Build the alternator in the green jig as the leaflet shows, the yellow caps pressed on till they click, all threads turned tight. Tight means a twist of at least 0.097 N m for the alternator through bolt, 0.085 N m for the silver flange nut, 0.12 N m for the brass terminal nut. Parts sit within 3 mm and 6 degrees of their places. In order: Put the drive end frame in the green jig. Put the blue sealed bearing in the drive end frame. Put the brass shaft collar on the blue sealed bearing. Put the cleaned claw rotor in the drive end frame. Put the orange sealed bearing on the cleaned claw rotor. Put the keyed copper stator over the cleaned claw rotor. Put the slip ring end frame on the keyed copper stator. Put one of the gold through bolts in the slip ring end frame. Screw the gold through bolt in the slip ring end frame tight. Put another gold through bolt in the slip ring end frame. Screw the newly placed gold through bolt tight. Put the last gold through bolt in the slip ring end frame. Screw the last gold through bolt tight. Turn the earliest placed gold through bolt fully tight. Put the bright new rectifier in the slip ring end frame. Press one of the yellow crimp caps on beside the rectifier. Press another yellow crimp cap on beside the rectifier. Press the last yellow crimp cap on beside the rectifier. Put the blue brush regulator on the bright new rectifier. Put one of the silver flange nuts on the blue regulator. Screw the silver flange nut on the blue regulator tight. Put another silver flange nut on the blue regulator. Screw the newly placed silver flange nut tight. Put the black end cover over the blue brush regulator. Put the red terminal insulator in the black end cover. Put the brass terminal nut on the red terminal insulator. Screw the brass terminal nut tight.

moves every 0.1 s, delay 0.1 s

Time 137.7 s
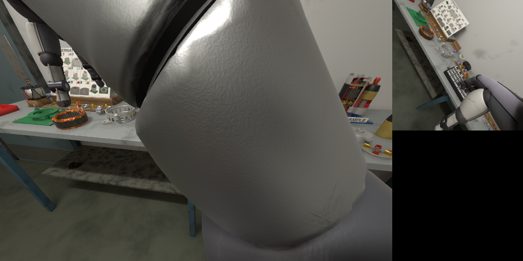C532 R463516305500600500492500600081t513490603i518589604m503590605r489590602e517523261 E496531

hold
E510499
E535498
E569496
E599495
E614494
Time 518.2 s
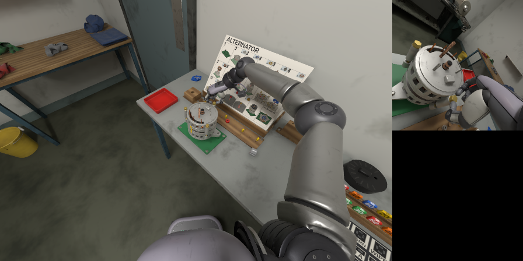C555 R524617371500600500400500509008t515523591i515551592m506536562r491534555e575566302 E494554

Ri501494500
Ri501494500
Rt500502499i500498498
R500499499t500507498i501495496m500500499r500500499
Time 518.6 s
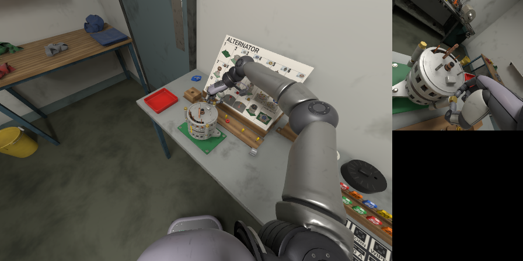C555 R524617371500600500400500503006t515523591i516546593m506536562r491534555e572567304 E494554

Rt501511496i502492494m500500497r500500497
Rt501511495i502490493
R499499499501501500500t501507497i501492495m500500497
R500499499501519500500t501503498i499494496m500500497r500500498e518497491
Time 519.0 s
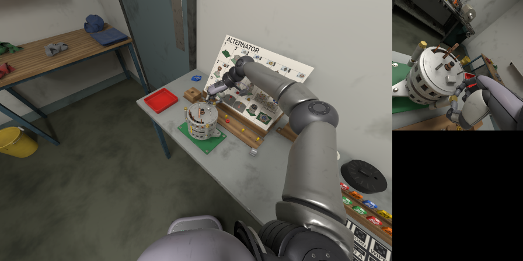C555 R524617371500600500400500503003t514526590i518547592m506536559r491534552e572567304 E494554

R500499499501543499500r500500498
R500499499500559500500i500494497m500500497r500500498
R499498498501562501500t501504498r500501498
R498499498501559502500t501505498i502492496m500500497r500501498
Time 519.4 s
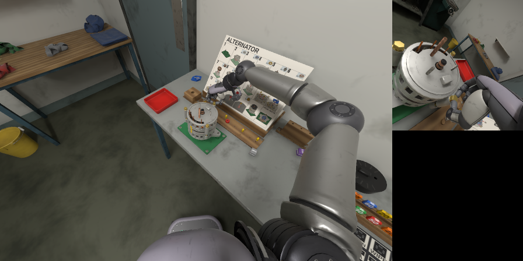C555 R524618371502600500411502546003t515526590i515547592m506536556r491534550e579563300 E494554

R496499497501556502500t501507497i502491495r500501498e480441489
R495500497500554501500t501508496i502490494m500501498r500501498e449426492
R497499497500548501500t502507497i501492495e429427493
R498498499500521500500t502502499i500497499m500500501r500500501
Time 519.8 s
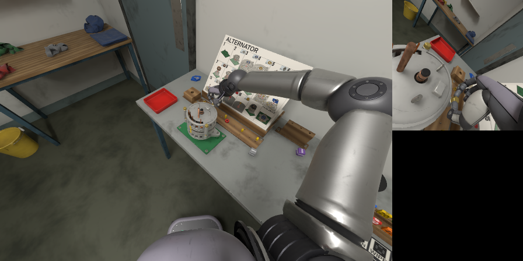C555 R523618371500600500454500589003t512526590i517547592m506537553r491535548e575546295 E494554

R498498500500489499500t502499500i499501500
R500498501500463499500t501497500i499503500
R505500502500450499500t500495500i499507500
R505498502501445500500i499508500m500500502r500499502
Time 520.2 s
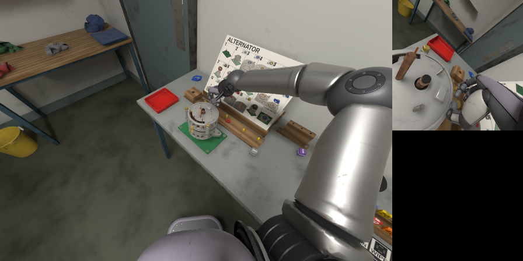C555 R523617371501600499446501584005t514524590i516548592m506537554r491535549e573541295 E494554

R502497501501440500500t499498500
R499498499500435501500t500501500i499500500m500500507r500499506
R498499498500446501500t501505500i500495500m500500507
R498499498500465502500i500495500
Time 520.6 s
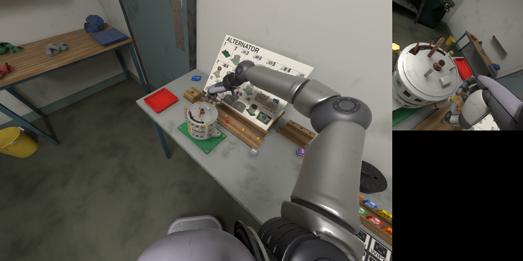C555 R524617371502600500406502534010t514522590i515553592m506536559r491534553e579559299 E494554

Rt500504500i500495500
Rt500499500i500495500
Rt500499500i500499500
Rt501505498i501495497m500500498r500500499
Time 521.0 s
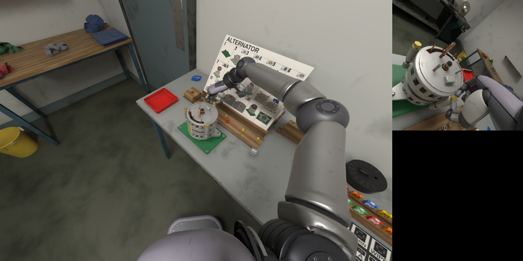C555 R524617371500600500401500513005t514524591i515548593m506537563r491534555e575564302 E494554

Rt501511495i502491493m500500497r500500497
Rt501513494i502489492
R500499500501516499500m500500497e512496493
R500500500501538499500t501513494i502487492m500500497r500500498
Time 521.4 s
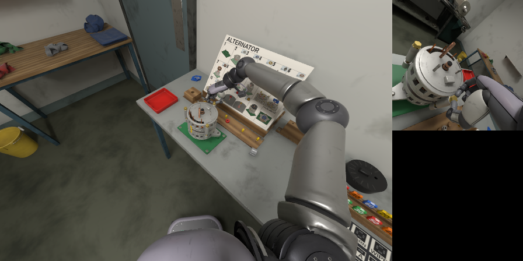C555 R524617371500600500401500514004t515526590i517548592m506537560r491534553e575564302 E494554

R499499499501555500500t501513494r500500498
R499500498501560501500m500500497r500500498
R498500499500558502500r500500498
R496501498500556502500
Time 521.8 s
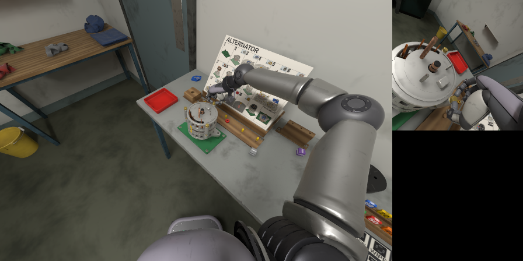C555 R524617371502600501423501564004t512526590i517548592m506537556r491534551e580556298 E494554

R497501498500555501500t505513493m500500498r500501498e435427492
R498500499500540501500t504508497i500492496m500500499r500500499
R498500500500508500500t503501500i500499500m500500501r500500501
R498500500500477500500t500498500i500502500
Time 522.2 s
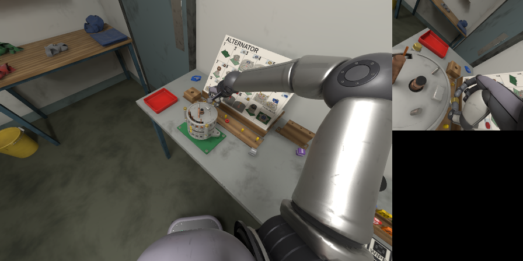C555 R524617371500600500467500594004t512526590i516547592m506537555r491534549e567536294 E494554

R501500501500456500500t500497500i501504500m500500501
R504499503500448500500t499496500i500506501
R503498502500443500500t499497500
R500497501500438500500t499497499i500502500
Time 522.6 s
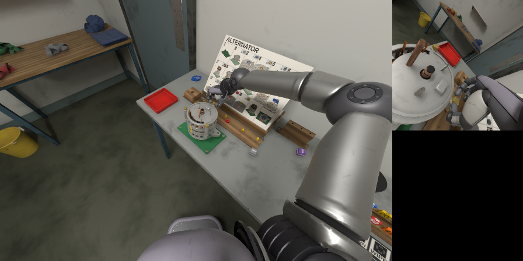C555 R524618371501600499430501571009t511522591i517551592m506537556r491534550e577548296 E494554

R498498499500437501500t501500500i500503500m500500501r500500501
R498498499501453502500t502502500i499503499m500500504r500500503
R498499498501473502500t503503500m500500505r500500504
R499499498i498501500
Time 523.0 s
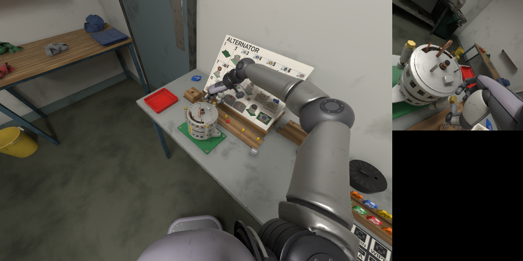C555 R524617371500600500402500518011t512522591i516555592m506536558r491534552e576563301 E494554

Ri499500500m500500503r500500502
Rt501501500
Rr500500501
R499499499500504500500
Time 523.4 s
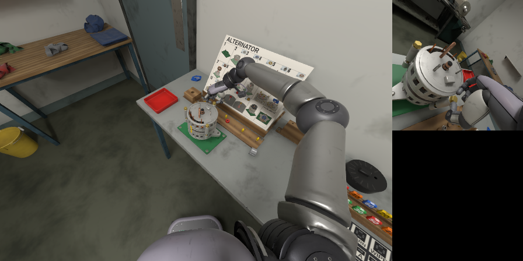C555 R524617371500600500401500513010t514523590i515555592m506536562r491534555e575564303 E494554

R500499497500510500500i500499500
R500498496500512500500t500501500i500495500
R500498497500509500500t501500500
Rt500499500i500495500e504501498
